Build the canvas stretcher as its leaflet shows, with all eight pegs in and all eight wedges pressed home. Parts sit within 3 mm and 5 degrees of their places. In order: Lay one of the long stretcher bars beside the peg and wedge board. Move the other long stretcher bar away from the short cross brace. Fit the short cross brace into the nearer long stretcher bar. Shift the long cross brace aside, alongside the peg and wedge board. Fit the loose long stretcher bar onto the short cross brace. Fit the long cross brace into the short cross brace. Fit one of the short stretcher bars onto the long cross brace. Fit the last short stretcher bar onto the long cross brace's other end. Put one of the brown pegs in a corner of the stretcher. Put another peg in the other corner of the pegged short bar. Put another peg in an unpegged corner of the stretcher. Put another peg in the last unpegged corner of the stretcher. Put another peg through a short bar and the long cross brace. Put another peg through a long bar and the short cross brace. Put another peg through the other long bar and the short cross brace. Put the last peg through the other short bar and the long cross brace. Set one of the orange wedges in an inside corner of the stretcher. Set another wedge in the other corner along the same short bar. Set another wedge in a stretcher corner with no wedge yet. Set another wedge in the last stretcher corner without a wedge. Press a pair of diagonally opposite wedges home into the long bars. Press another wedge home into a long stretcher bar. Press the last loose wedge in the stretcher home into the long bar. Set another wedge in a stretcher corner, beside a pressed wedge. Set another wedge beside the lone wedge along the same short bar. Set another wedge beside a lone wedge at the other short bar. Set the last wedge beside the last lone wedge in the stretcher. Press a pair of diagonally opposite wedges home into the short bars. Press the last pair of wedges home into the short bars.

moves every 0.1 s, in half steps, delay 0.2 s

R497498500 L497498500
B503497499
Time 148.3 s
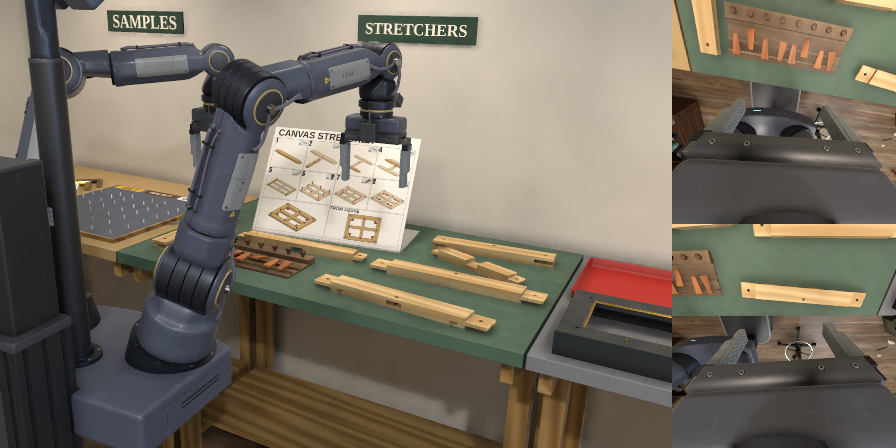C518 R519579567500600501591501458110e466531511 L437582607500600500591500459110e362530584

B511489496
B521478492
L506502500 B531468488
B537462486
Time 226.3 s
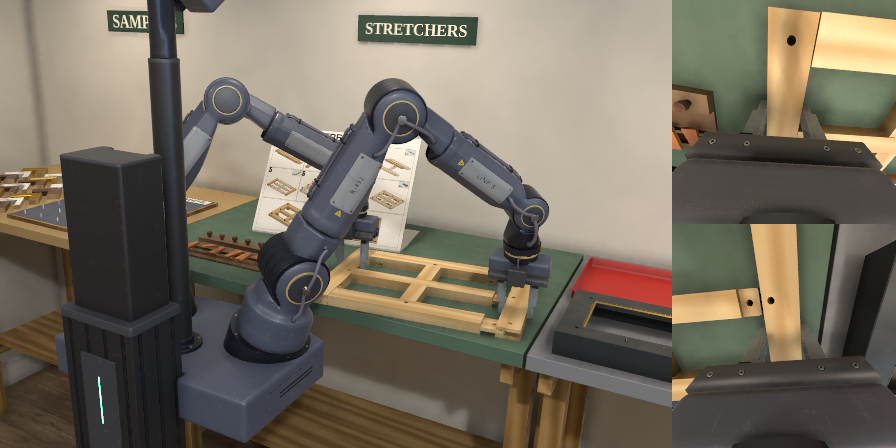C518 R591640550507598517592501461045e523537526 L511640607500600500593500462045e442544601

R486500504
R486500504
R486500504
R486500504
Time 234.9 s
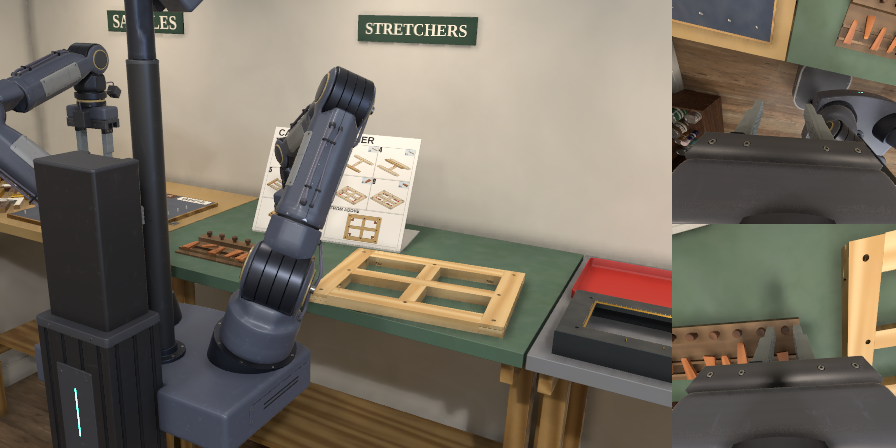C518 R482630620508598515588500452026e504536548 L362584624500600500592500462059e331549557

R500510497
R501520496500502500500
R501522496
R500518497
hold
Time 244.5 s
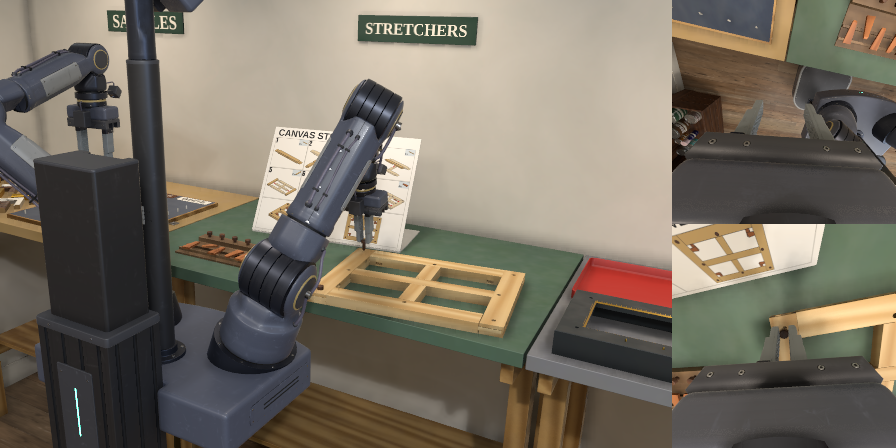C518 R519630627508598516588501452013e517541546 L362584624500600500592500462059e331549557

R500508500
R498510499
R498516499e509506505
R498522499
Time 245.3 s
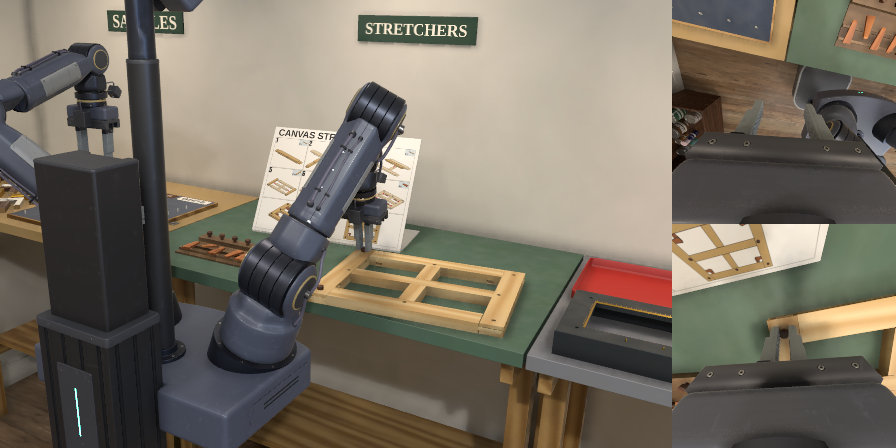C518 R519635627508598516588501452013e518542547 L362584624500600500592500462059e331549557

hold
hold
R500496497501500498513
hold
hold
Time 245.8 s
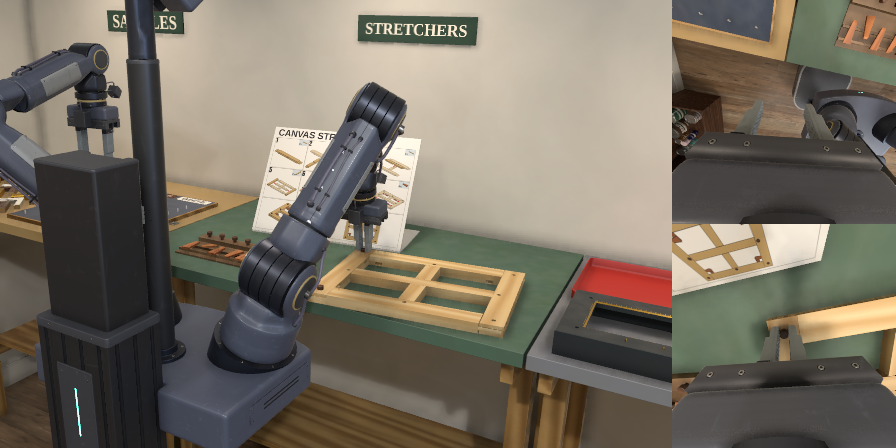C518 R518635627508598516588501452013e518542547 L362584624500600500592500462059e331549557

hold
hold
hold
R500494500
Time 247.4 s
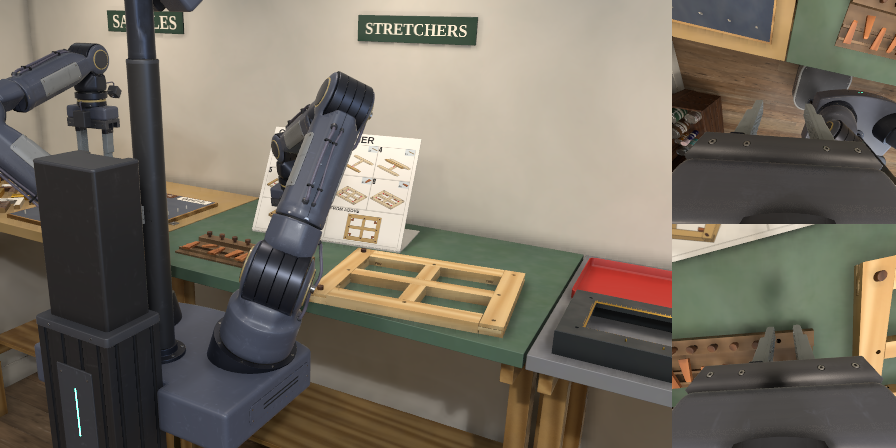C518 R476629629508598516588500452026e503538556 L362584624500600500592500462059e331549557

R477526499
R497520497
hold
hold
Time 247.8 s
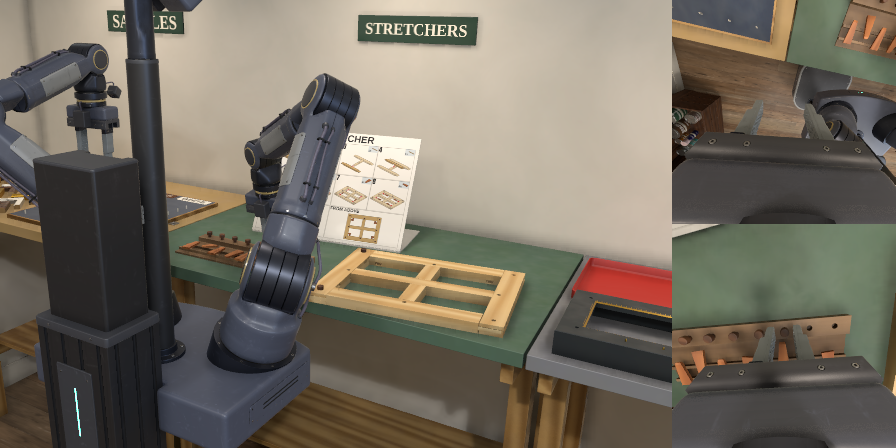C518 R464634629509598515587500451026e497540563 L362584625500600500592500462059e331549557

hold
R501498498500500500474
hold
hold
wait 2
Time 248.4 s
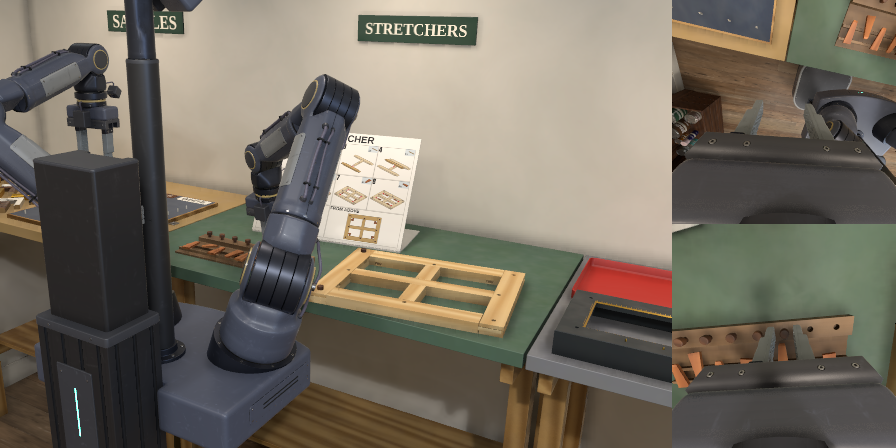C518 R465635629509598515587500452026e497540563 L362584625500600500592500462059e331549557

hold
R500490497
R500476497
R513460487
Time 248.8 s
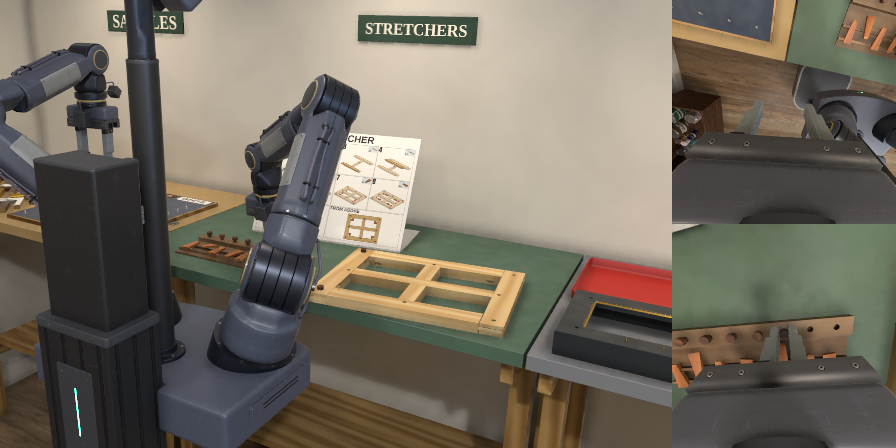C518 R465635629509598515587500452013e497540563 L362584625500600500592500462059e331549557

R537448468
R561454446
R582470430
R590490424
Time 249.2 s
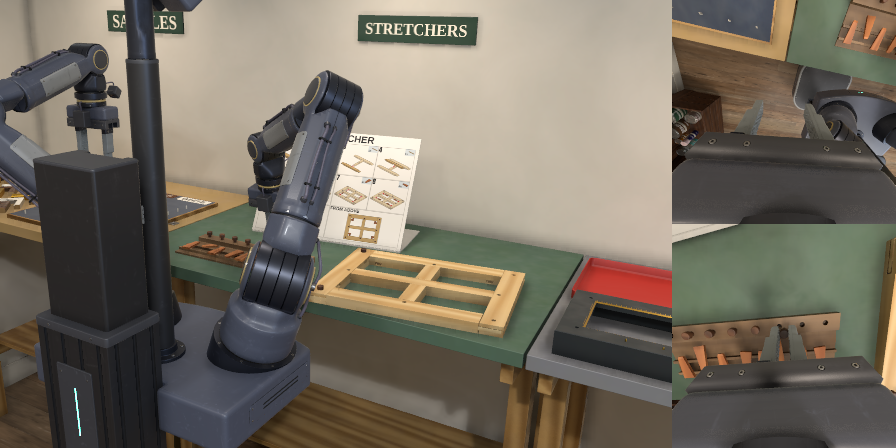C518 R470626625509598516588500452013e502536551 L362584625500600500592500462059e331549557

R594498419
R594498419
R591498420
R591500420
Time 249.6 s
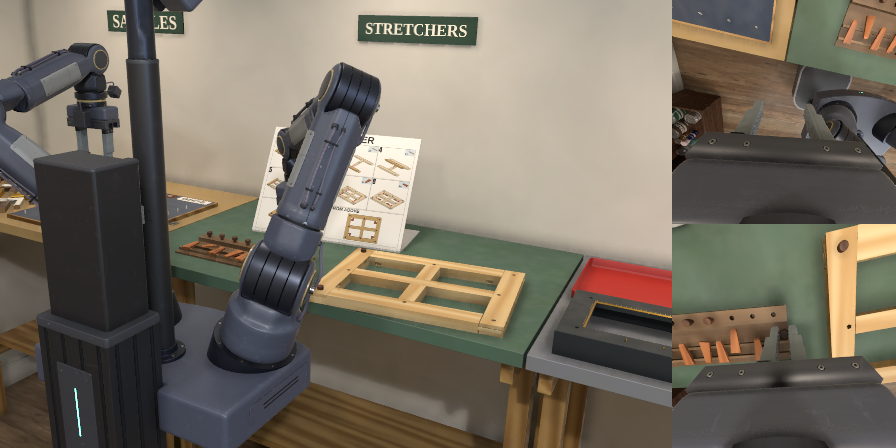C518 R487624611508598516588500452013e506533535 L362584624500600500592500462059e331549557

R594500419
R594500419
R594500419498500499500
R591498422
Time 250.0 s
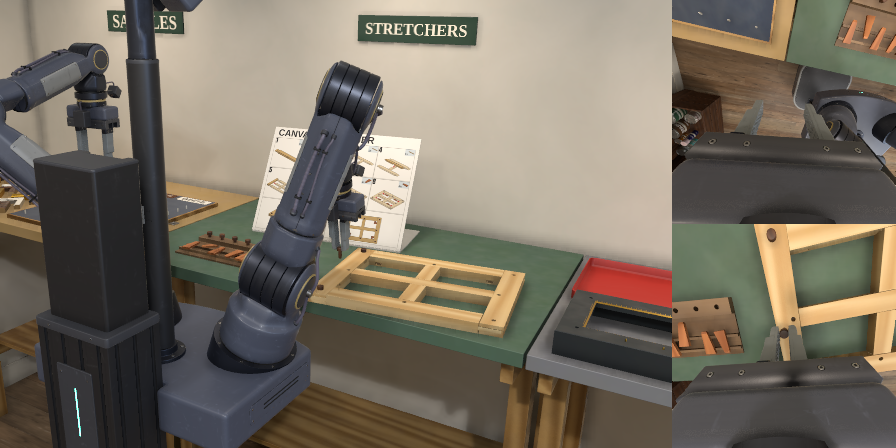C518 R509624591508598516587500452013e503531510 L362584624500600500592500462059e331549557

R592498421
R591500422
R594500419
R592500421
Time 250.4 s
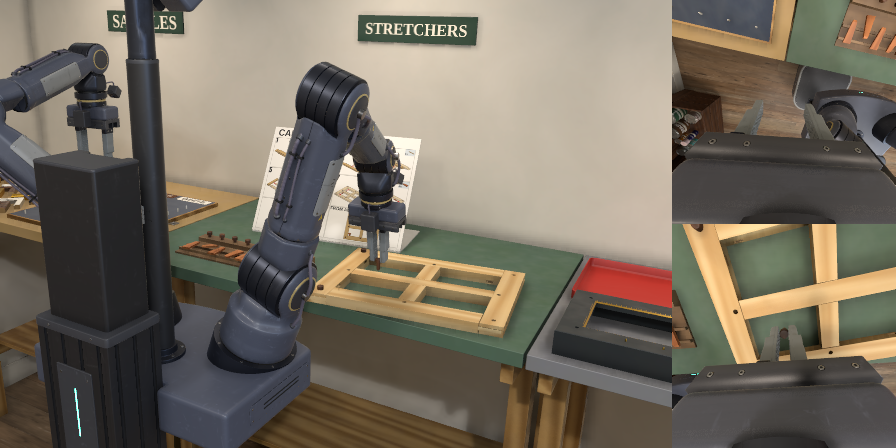C518 R527624577508598516587500451013e498531502 L362584624500600500592500462059e331549557

R594498419
R591500422
R592500421
R591502422
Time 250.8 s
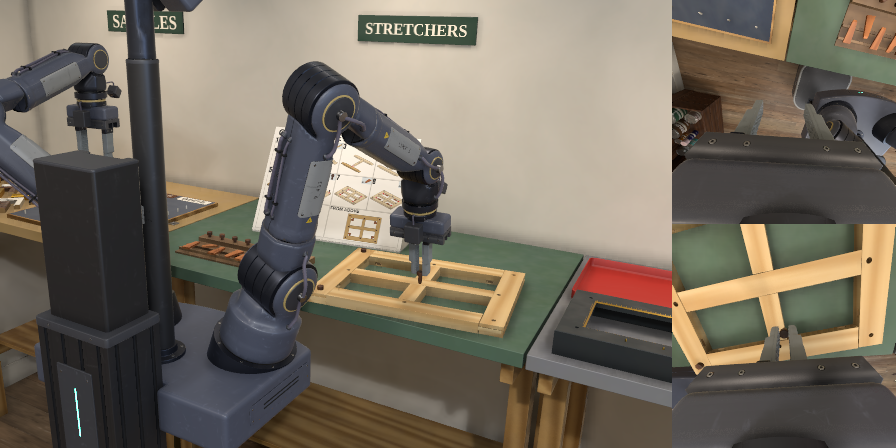C518 R549623557509598516587500451013e495530500 L362584624500600500592500462059e331549557

R589502426
R579508433
R566516443
R543520461
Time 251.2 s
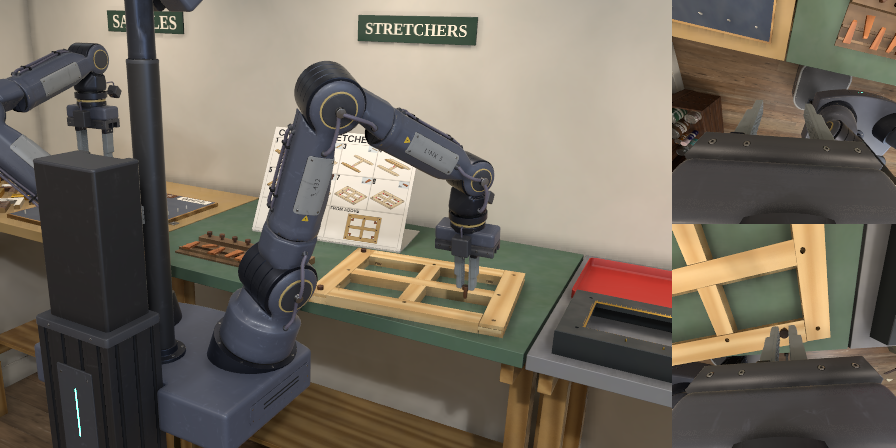C518 R569624541509598516587500451013e501531506 L362584624500600500592500462059e331549557

R518522484
R503518497
hold
hold
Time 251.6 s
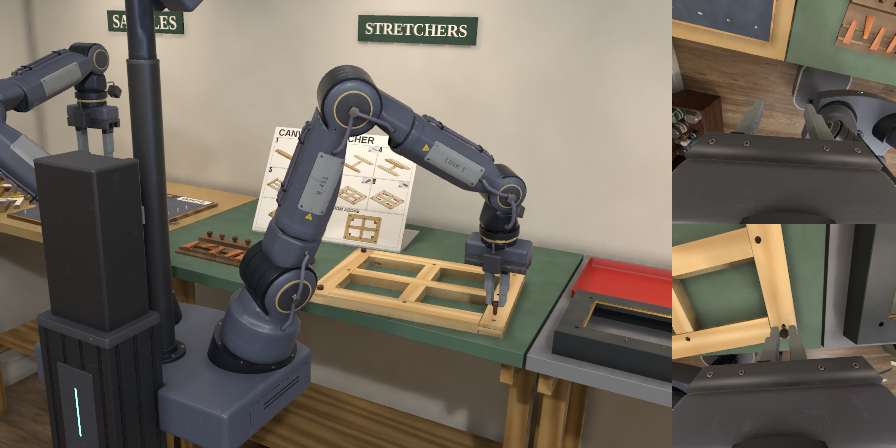C518 R577628534509598516587500451013e505532509 L362584624500600500592500462059e331549557

hold
hold
hold
R499500502
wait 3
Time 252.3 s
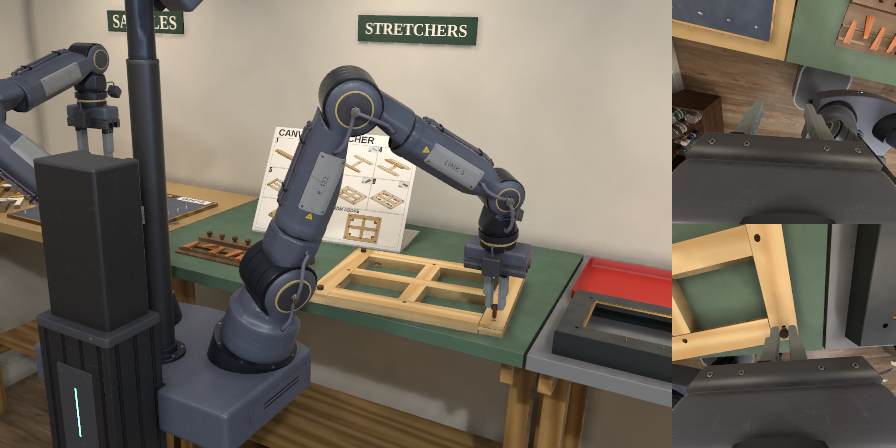C518 R576629534509598516587499451013e506532510 L362584624500600500592500462059e331549557

R500502500502500501500
R500504500503500503500
R498508499
R497512500
R497510500
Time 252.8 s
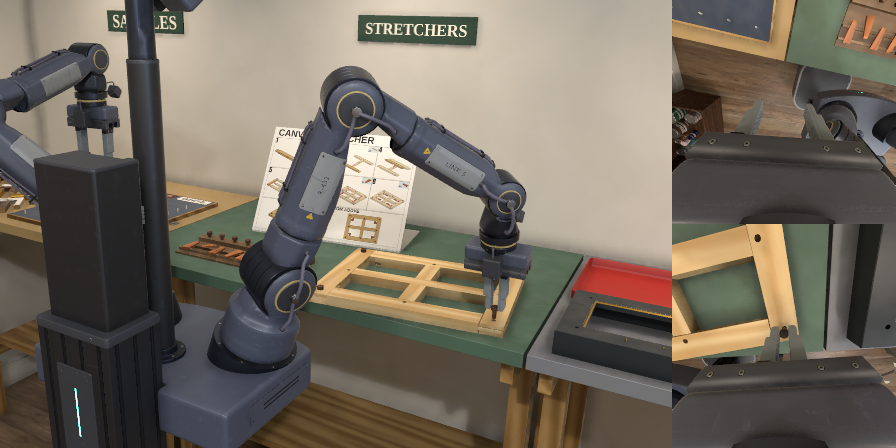C518 R576630534508598517587501451013e506532510 L362584624500600500592500462059e331549557

R498508499
R498512499
R498518499
R498524499
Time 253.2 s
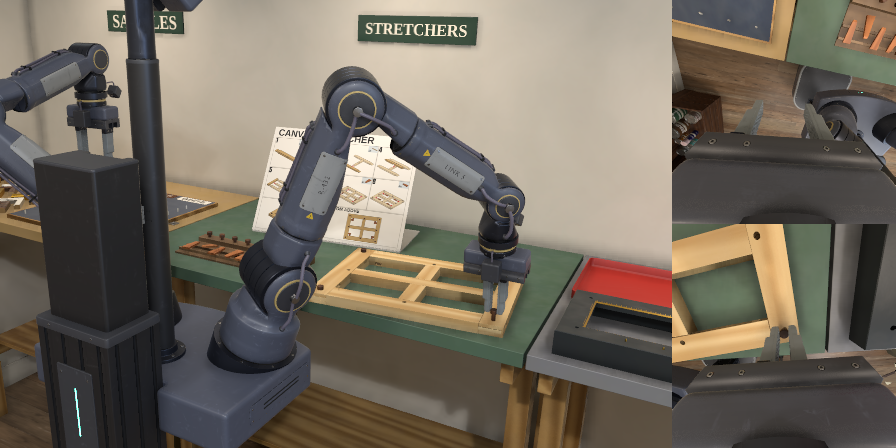C518 R576632534509598517587501451013e507532511 L362584624500600500592500462059e331549557

R497526497
R497514497502500501500
R498500499
R498496499
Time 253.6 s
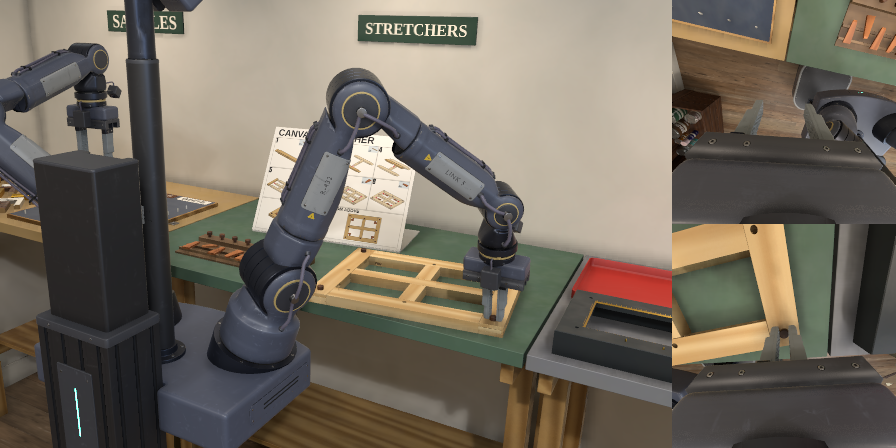C518 R576635534509598518587501451013e509533512 L362584624500600500592500462059e331549557

hold
hold
R497498500500500500513
hold
hold
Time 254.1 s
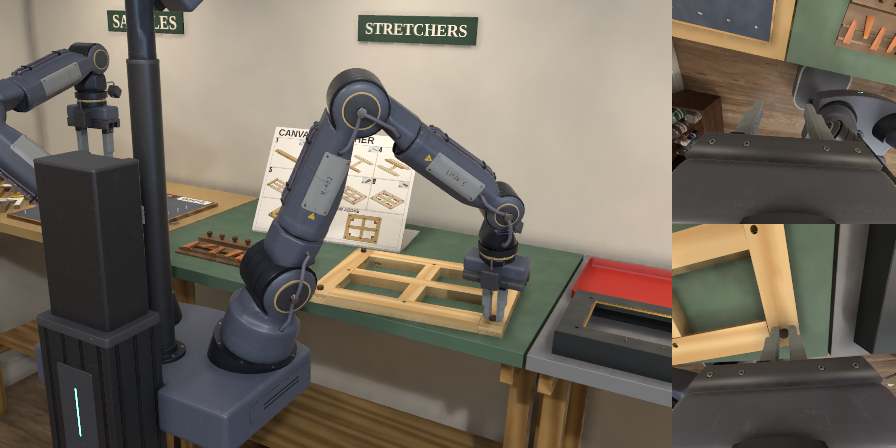C518 R576635534508598518587501451013e508533511 L362584624500600500592500462059e331549557

R500498500
hold
hold
R498498499
R498488499
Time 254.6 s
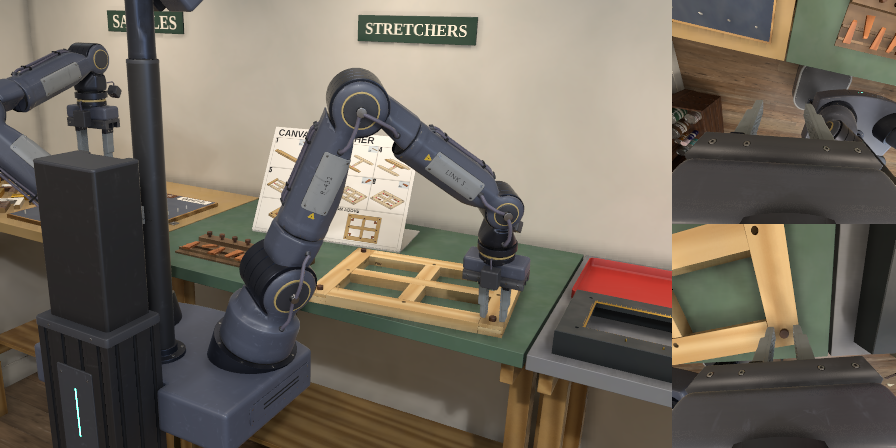C518 R576635534508598518587501451026e508533511 L362584624500600500592500462059e331549557

R495478503
R468472526
R438472552
R415482570498500499500
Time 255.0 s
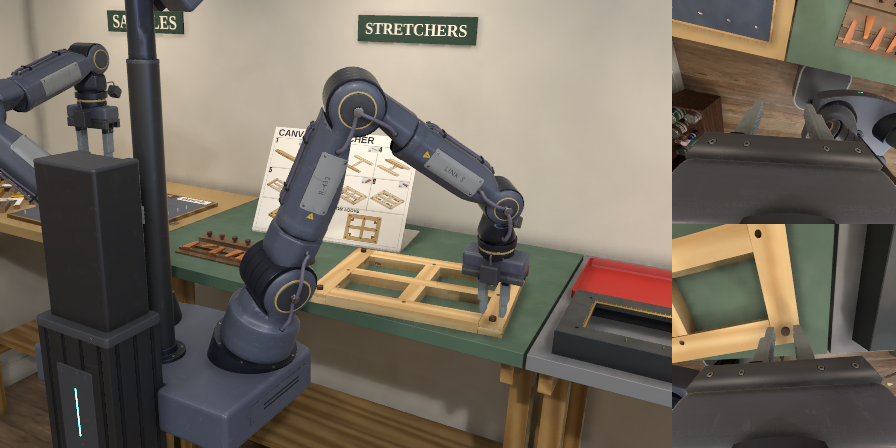C518 R575632535508598518587501451026e507532511 L362584624500600500592500462059e331549557

R405492579
R402498582
R401500581
R401500581
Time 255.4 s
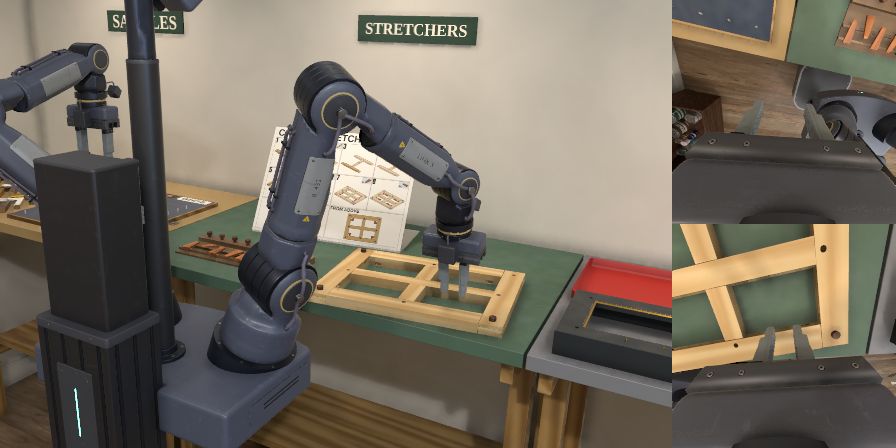C518 R554628553509598517588500452026e497531502 L362584624500600500592500462059e331549557

R402500582
R405500579
R403500581
R402500582499500502500
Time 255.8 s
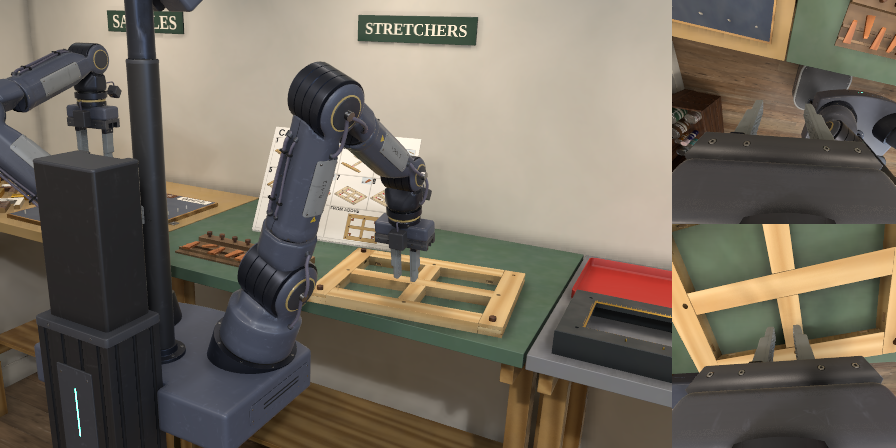C518 R532629571509598517588500452026e497531501 L362584624500600500592500462059e331549557

R403500581
R402500582
R403500581
R402498582
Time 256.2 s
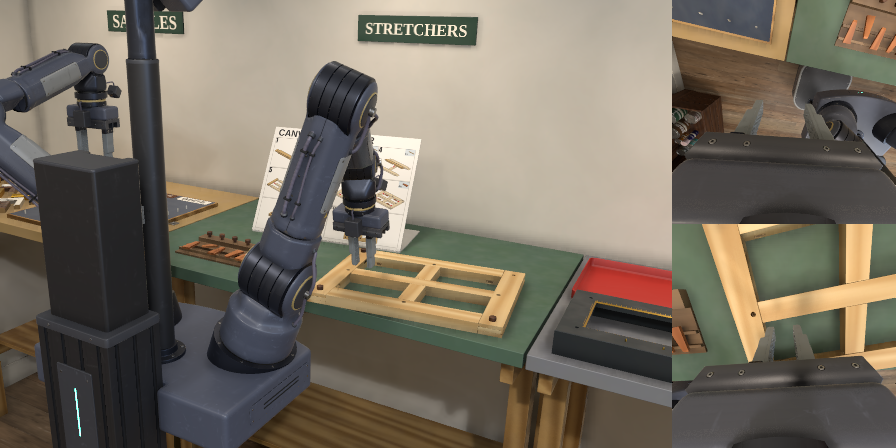C518 R511629588509598515588500452026e504531512 L362584624500600500592500462059e331549557

R401498581
R401500581
R402500580
R403500578e482520602
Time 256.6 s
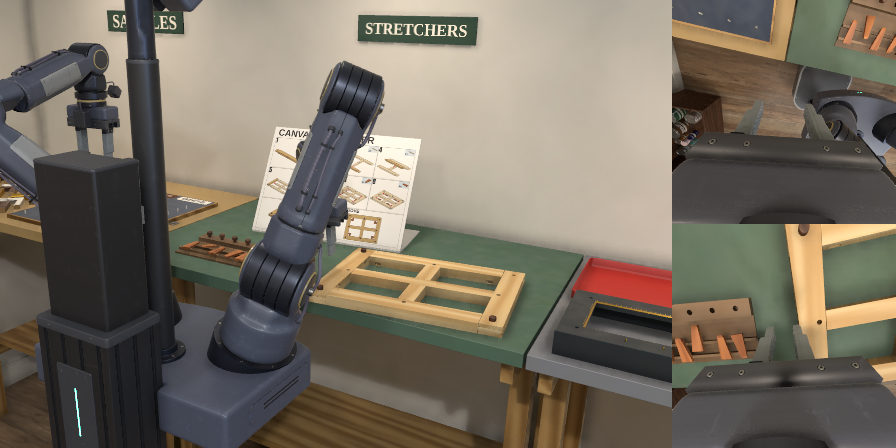C518 R490628607509598515588500452026e506532533 L362584624500600500592500462059e331549557

R405500579
R407500576
R411502572
R426512560
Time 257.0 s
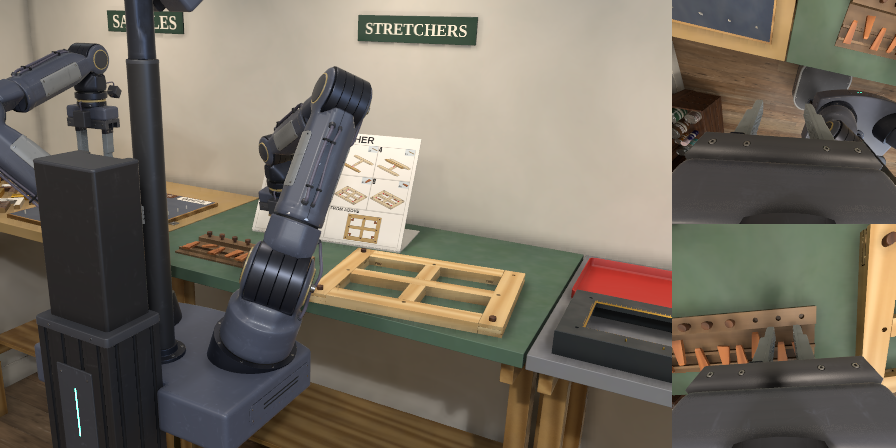C518 R469629624509599515588500452026e500537555 L362584625500600500592500462059e331549557

R443522546500500500500
R468526526
R492524506
R503514497
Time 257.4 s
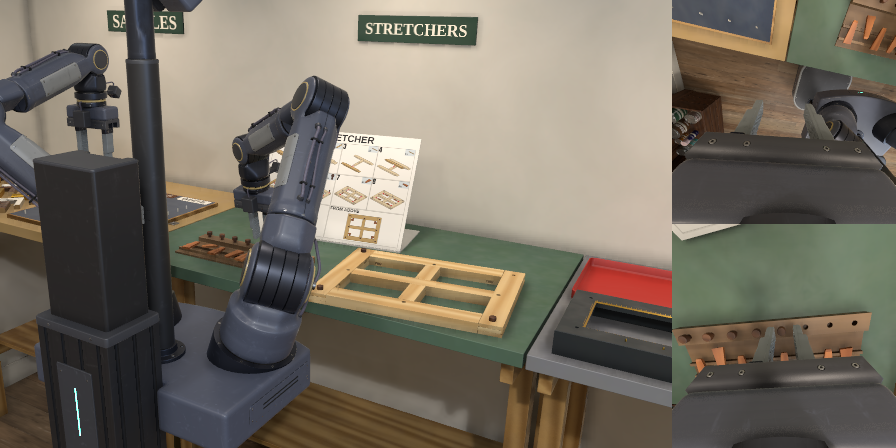C518 R455633635509599514588499452026e491542568 L362584625500600500592500462059e331549557

hold
hold
hold
hold
hold
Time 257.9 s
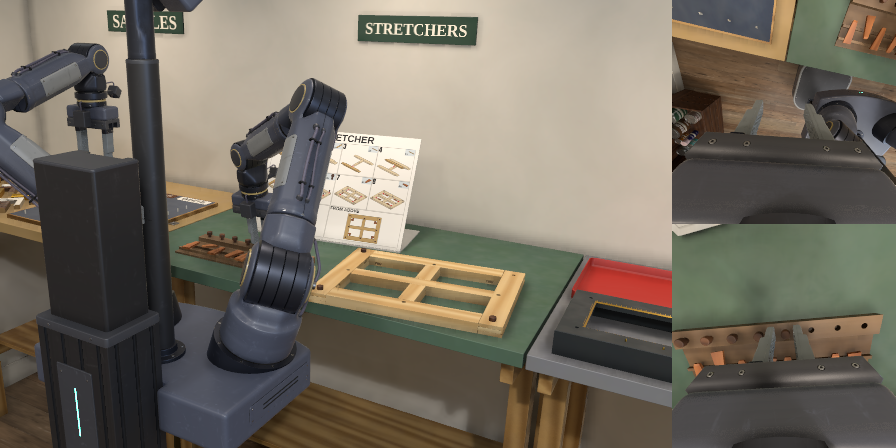C518 R456635635509599515588500452026e491543569 L362584625500600500592500462059e331549557

R504498495
hold
hold
hold
R501498496500500500474
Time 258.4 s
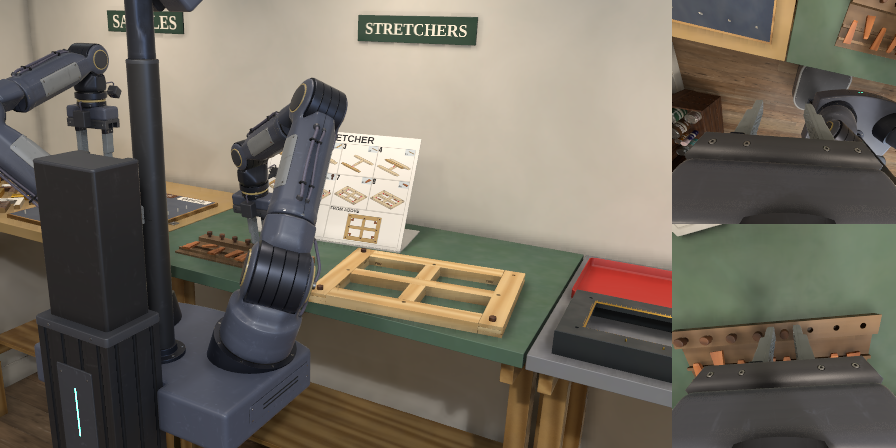C518 R456635634509599515588500452026e492543568 L362584625500600500592500462059e331549557

hold
hold
R501500498
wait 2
R501492498
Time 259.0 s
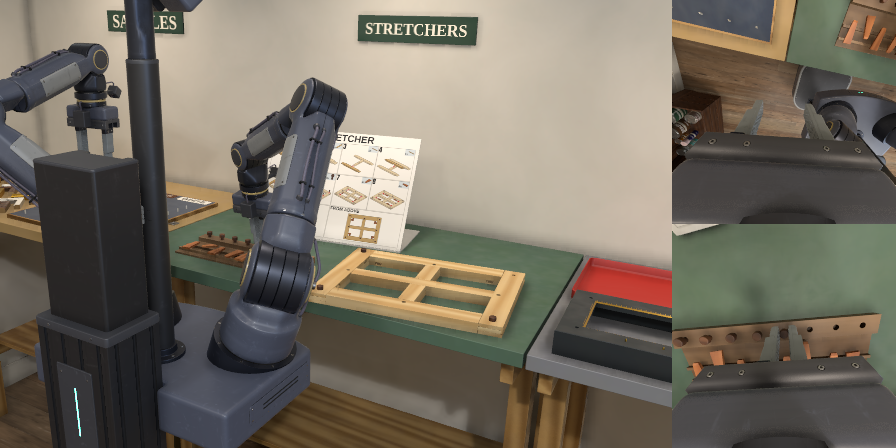C518 R456635634509599515588500452013e492542568 L362584624500600500592500462059e331549557

R501476498
R516458493
R547446485
R580454476
R602474468
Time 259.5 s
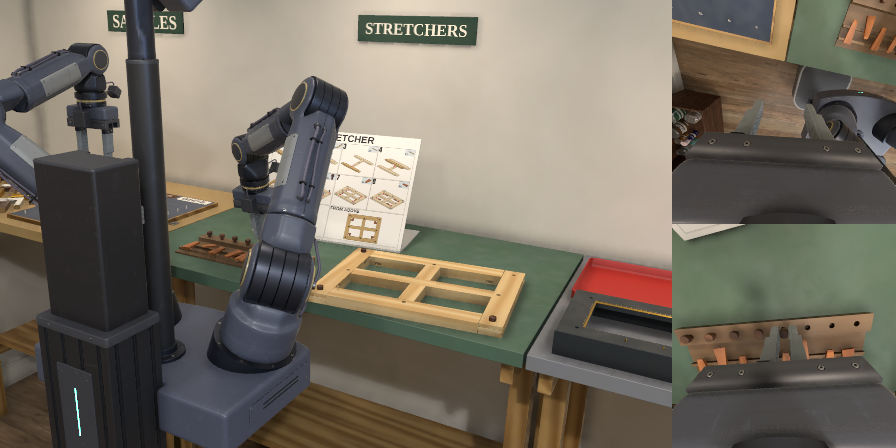C518 R457630634509599515588500452013e493541566 L362584625500600500592500462059e331549557

R616488464e557490438
R622496464
R620500465
R618500466
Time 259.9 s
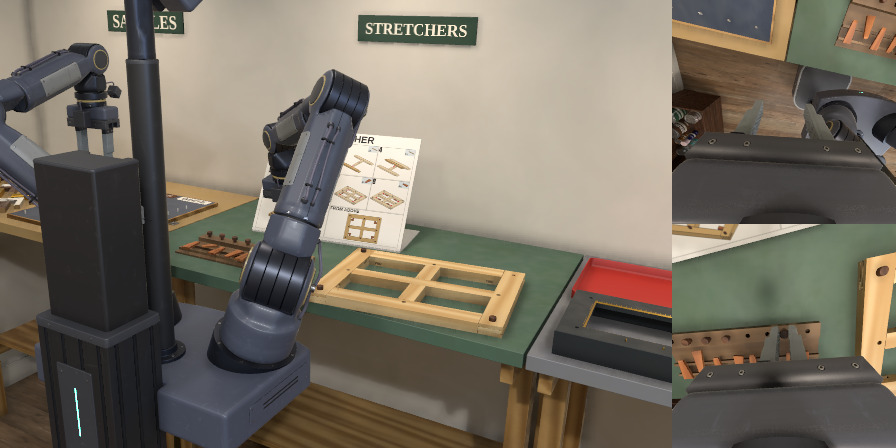C518 R478624628508598515588500452013e503537553 L362584624500600500592500462059e331549557

R619498464
R619498464
R622498464
R618498466
